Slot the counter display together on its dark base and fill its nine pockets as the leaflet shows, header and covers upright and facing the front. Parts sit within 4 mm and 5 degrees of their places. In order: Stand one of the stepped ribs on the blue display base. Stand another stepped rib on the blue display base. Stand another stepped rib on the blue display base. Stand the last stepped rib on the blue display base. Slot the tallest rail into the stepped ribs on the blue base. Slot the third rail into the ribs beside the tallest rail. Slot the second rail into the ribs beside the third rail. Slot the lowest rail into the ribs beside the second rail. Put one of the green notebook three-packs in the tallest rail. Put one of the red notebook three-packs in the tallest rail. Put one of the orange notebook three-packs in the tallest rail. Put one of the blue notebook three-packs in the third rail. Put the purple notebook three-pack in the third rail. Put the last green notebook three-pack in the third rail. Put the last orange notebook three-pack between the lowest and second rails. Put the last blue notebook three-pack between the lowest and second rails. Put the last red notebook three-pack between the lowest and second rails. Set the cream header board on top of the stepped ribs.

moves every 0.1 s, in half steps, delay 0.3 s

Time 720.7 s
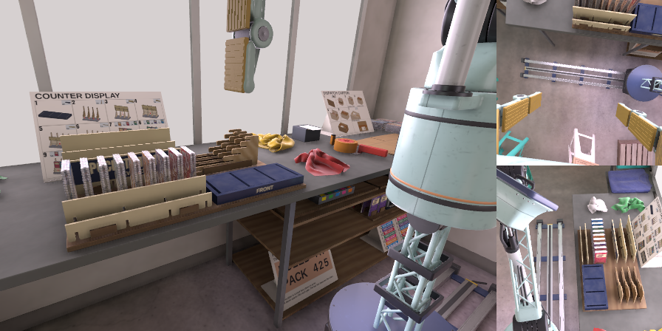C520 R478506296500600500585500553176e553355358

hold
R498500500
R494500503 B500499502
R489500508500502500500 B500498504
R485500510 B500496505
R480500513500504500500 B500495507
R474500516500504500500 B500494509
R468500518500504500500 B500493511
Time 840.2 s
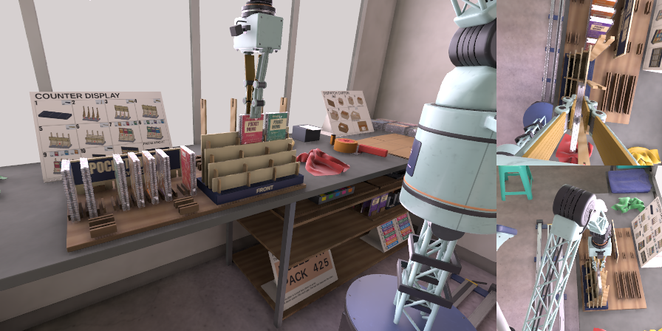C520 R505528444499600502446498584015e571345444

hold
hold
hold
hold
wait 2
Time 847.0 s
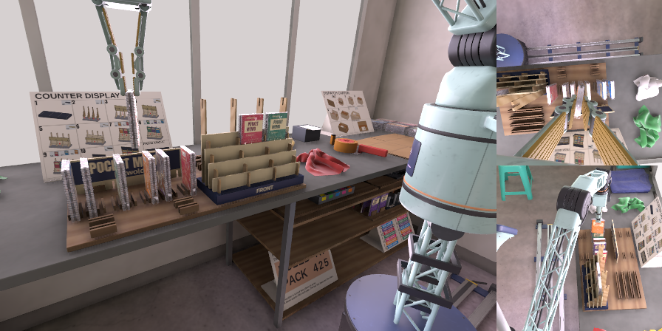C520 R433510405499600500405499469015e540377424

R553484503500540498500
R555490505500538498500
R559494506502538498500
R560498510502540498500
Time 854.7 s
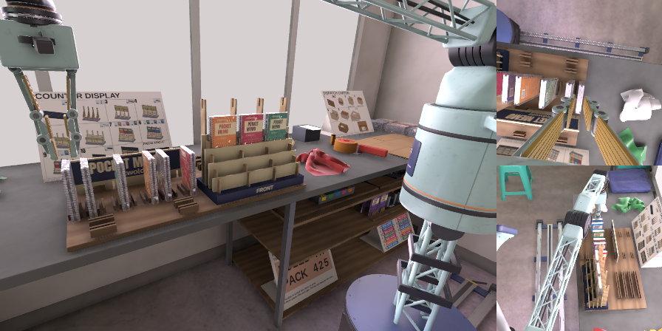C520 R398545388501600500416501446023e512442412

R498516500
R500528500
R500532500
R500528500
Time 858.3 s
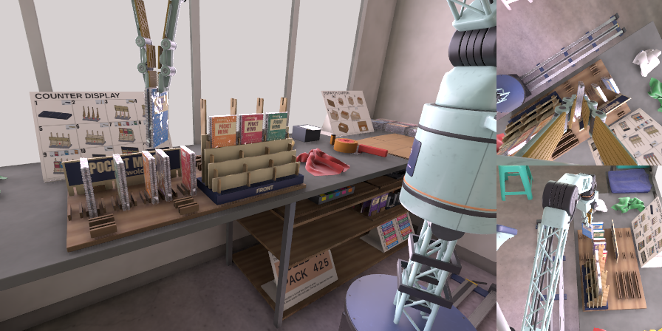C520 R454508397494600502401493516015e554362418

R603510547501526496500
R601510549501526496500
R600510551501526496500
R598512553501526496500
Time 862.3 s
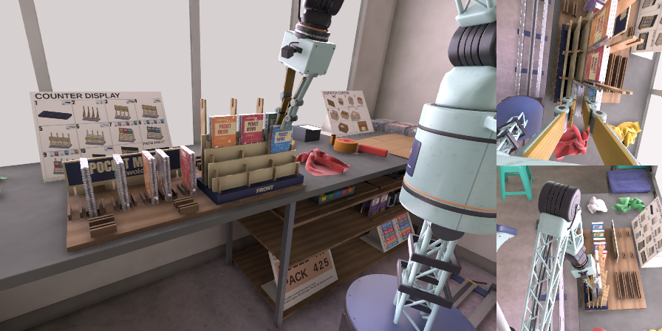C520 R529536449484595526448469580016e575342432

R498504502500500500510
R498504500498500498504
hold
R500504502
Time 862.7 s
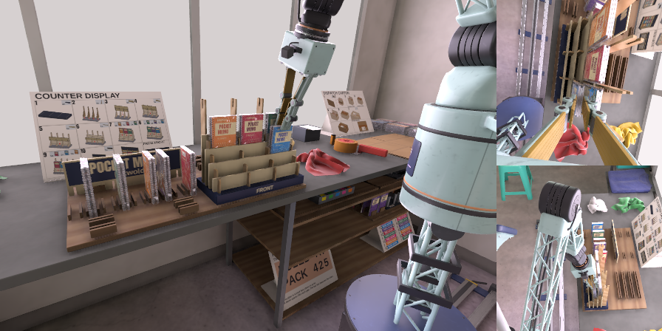C520 R529536449484595526448470580016e575342432

hold
R500492500
R500482498
R503460494
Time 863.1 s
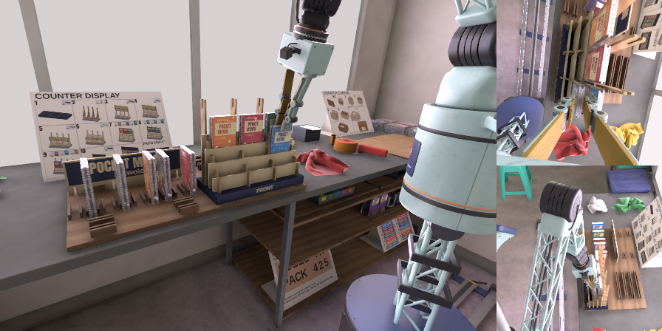C520 R529537449484596525448471580020e575342433

R506434485500498500503
R503428475500490498503
R488448469499478496503
R465476466499470492500
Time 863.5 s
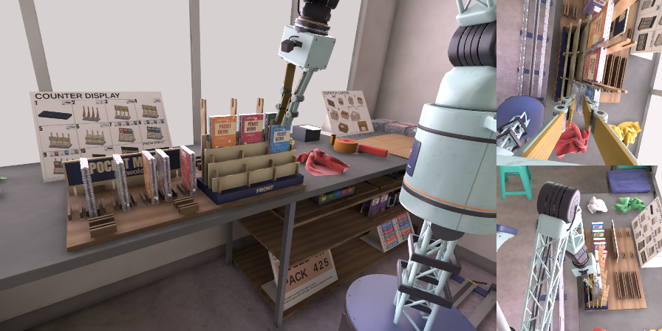C520 R530531448484596525448471580020e579340433

R452488460497464490500
R444490455497462490500
R435492454497460492500
R427494451497460492500
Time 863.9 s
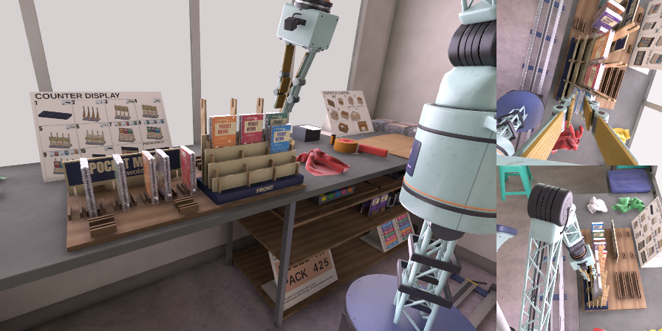C520 R526521442483596522435473571023e590333432

R423496450497460492500
R419498450495460495500
R414502449495460495500
R411504451495460495500
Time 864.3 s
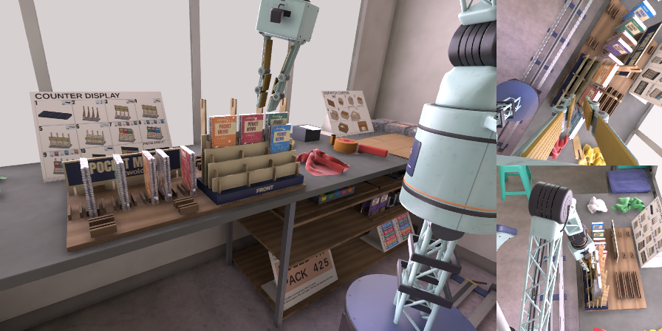C520 R512520432485598516416479550023e586336430

R409508454495460495500
R408512458495460495500
R406518462497460496500
R405522468497460496500
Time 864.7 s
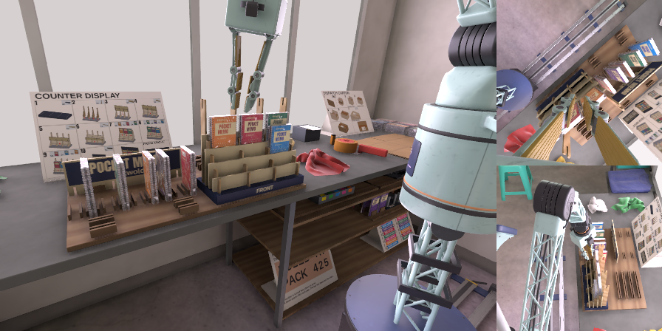C520 R495520421488599511404486524023e577342427

R406528474496460497500
R407534482496462497500
R410542490496462497500
R413548500496460497500
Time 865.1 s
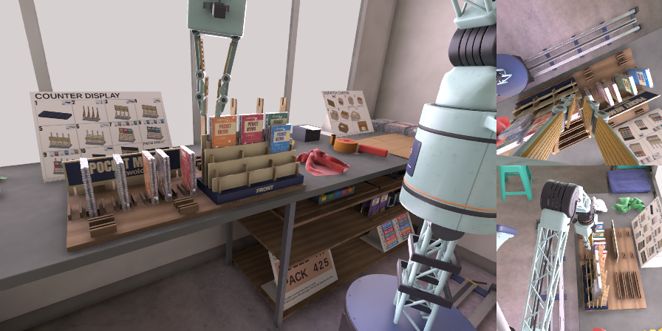C520 R475523413492599506400492496023e564352424

R417556511496460497500
R424560520496464497500
R435560527498468498500
R451552529498474500500
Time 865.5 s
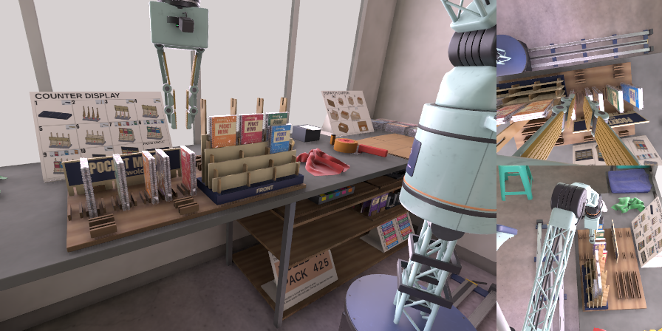C520 R457532411497600502405498468023e548367424

R469536522498482502500
R484522514499490504500
R495508507501496504500
hold
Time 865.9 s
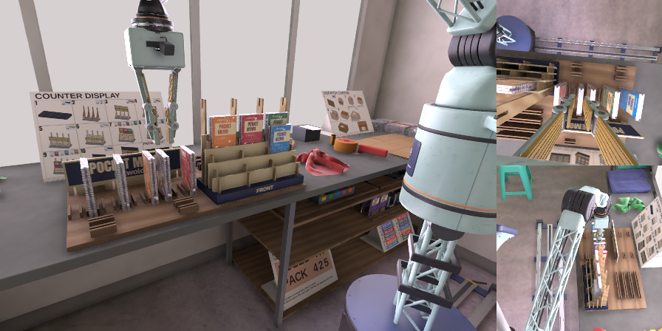C520 R445543415501600500414501449023e535383427

R500500502
hold
hold
R500506500
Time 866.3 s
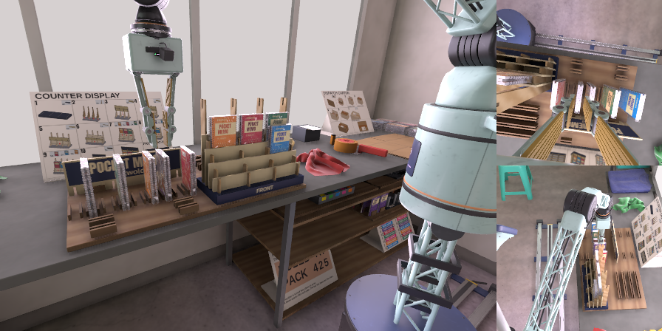C520 R443545417500600500416500446023e533385429

R500516500
R500528502
R500532502
R500526500
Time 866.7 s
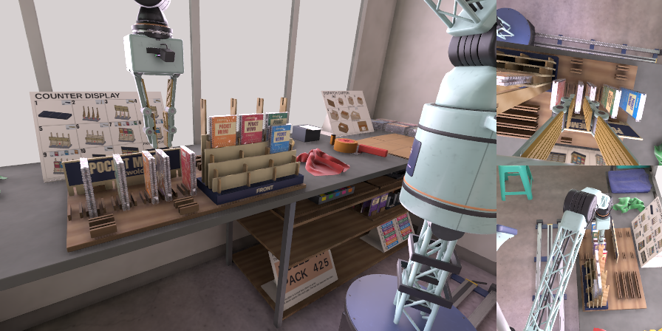C520 R444546417500600500416500446023e533385428

R500518500
R500508500
hold
hold
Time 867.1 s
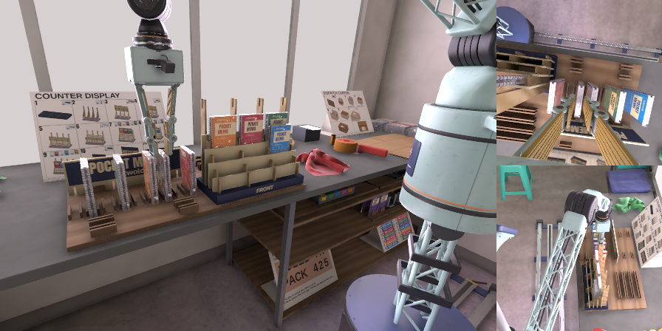C520 R443551417500600500416500446023e531388428

R500500500500500500490
hold
R500500500
hold
R500494500
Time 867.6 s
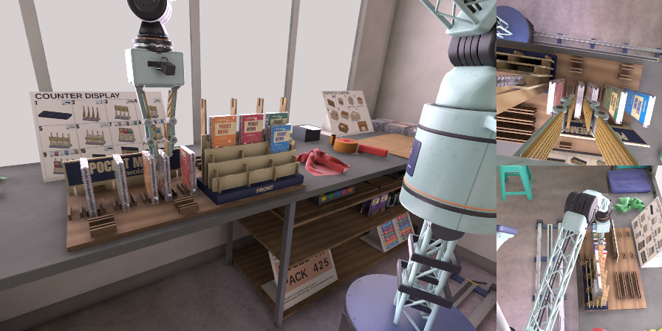C520 R444552417500600500416500446019e531389428

R500476500
R500450500
R500418500
R500396500
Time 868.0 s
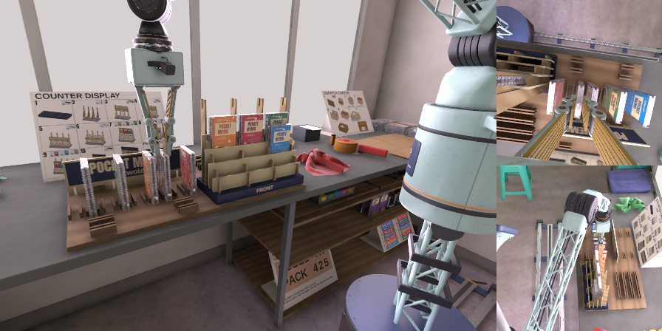C520 R444551417500600500416500446015e531389428

R502386498
R505394495500504498500
R522422481500518500500
R538448467500530500500
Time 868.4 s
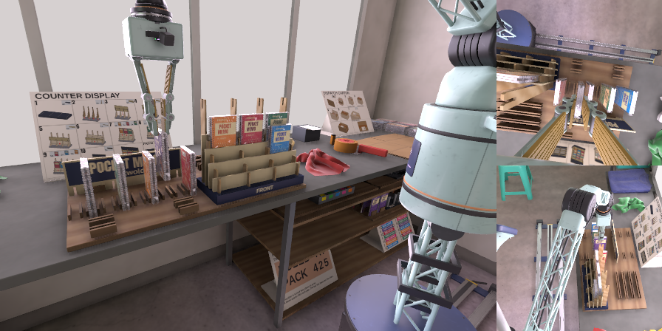C520 R444534417499600500416499446015e537380429

R553466461500536500500
R556474464502540500500
R559478470500540500500
R559478472500540500500
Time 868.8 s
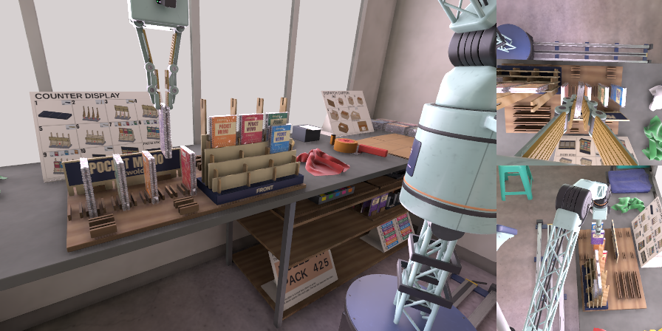C520 R449519412498600500409498459015e546369428

R562482480500540500500
R563486486500538500500
R563490492500538500500
R564492497500540500500
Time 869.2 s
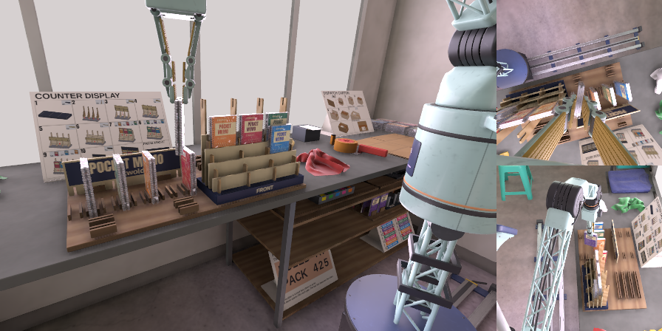C520 R461514406496600501401496487015e555359424

R565492503500540498500
R566494509500538498500
R563498516500538498500
R563502522502540498500
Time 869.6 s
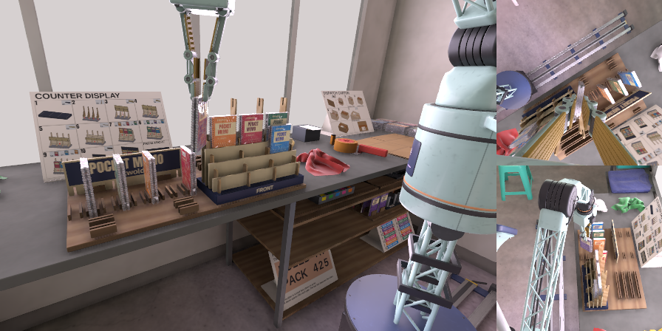C520 R475513405494600502401494516015e565351423

R563502530502540500500
R561504536500538500500
R560504544500538500500
R555508551502540498500
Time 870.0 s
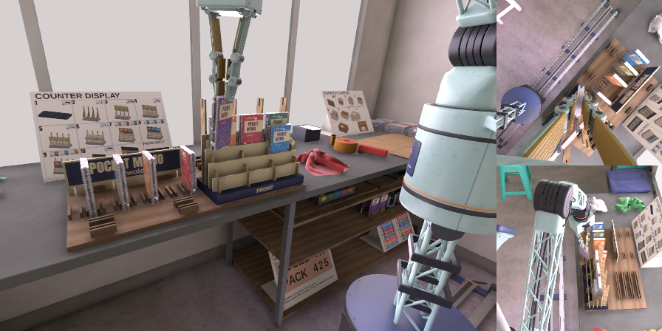C520 R488512409494600504410493544015e573345424

R554510557502540498500
R551512566502538500500
R548514572502536500500
R540514571502532500500
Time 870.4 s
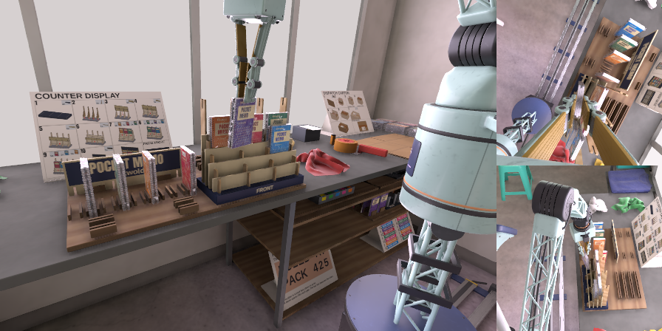C520 R500514418494600505426492567015e579340428

R521518554502520498500
R508520533502508498500
R500514514
hold
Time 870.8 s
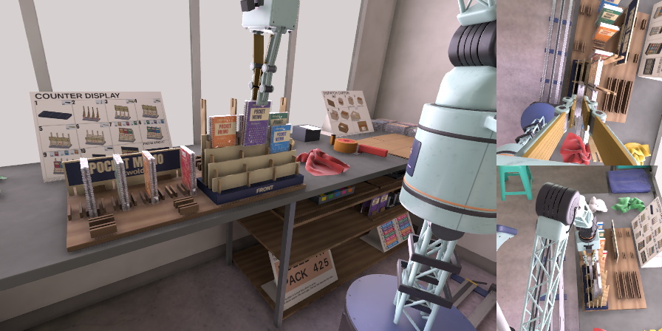C520 R509517433494600506445491583015e583337435

hold
hold
R498504500
R496510503
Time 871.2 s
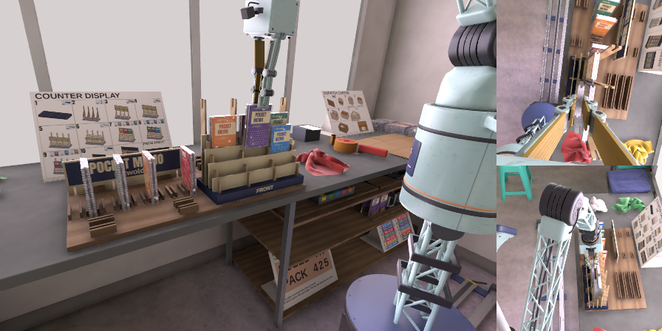C520 R510519436495600507446492584015e581338437

R495518505502500500500
R497524504
R500530502
R502532500502500502500
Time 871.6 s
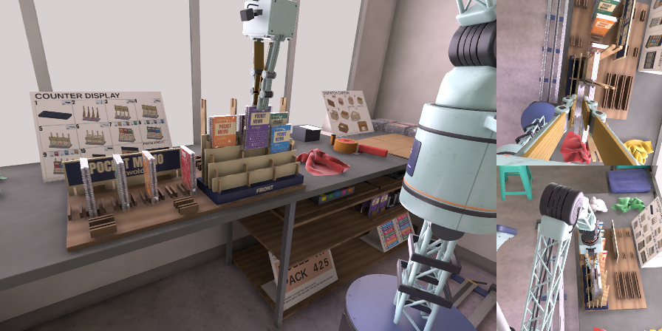C520 R509521436495600507446491584015e580339437

R502530498509500507500
R505526493517500510497
R505520493520500513500
R501516496522500513500
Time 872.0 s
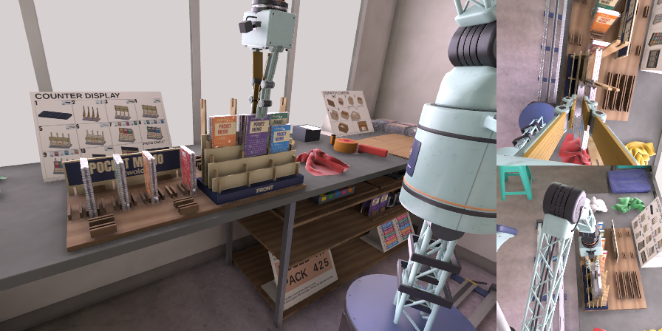C520 R509527437495599509446490584015e575342436

R502512498522500511500
R499512496520500511500
R496516501511500507500
R495518505500500502500
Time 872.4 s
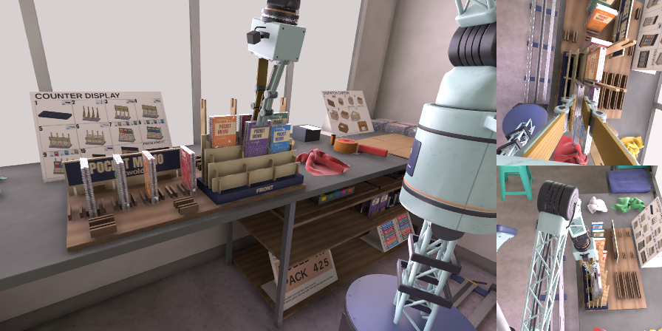C520 R510532436487597521448475581016e573344429

R495520507496500497500
R499514504496500499500
R500506502498500500500
R500504500
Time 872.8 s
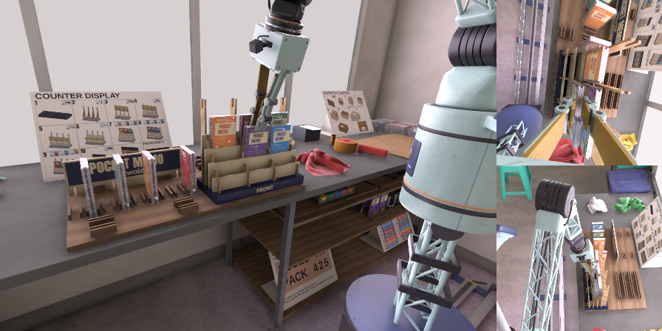C520 R509535436484595526448469580016e571347424

hold
hold
R500504500500500500510
R498504500500500500504
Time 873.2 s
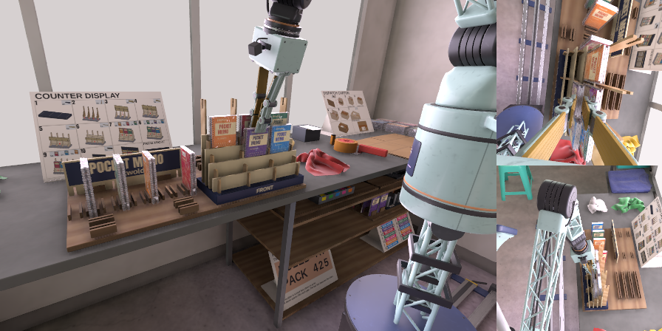C520 R509536436484596525448470580016e569347425

hold
hold
R502496500
R502488500
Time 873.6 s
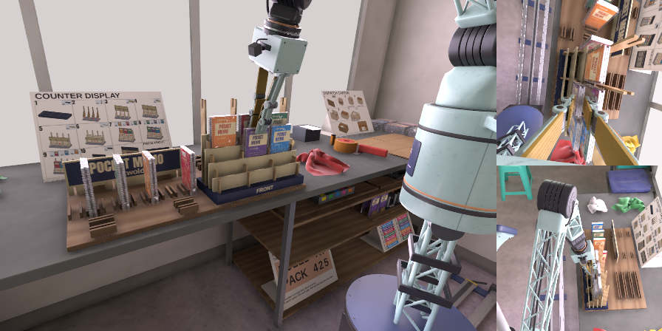C520 R509537436484595525448470580020e569348425

R502472498
R504442487500498498500
R502426471500494498503
R483444452497482496503
